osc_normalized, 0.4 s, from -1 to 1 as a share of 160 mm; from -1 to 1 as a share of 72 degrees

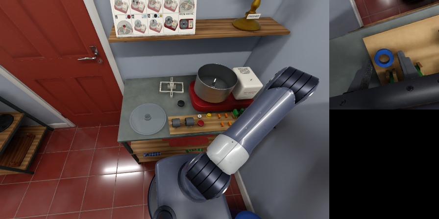R 378 -441 30, -1 1 -100, 2 100 1, 50. Base. Camera 13 144 773, 57 -6 -82, -11 -99 0

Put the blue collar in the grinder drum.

[0.000, -0.001, -0.030, 0.000, 0.000, 0.000, 0.59, 0.000, 0.000, 0.000]
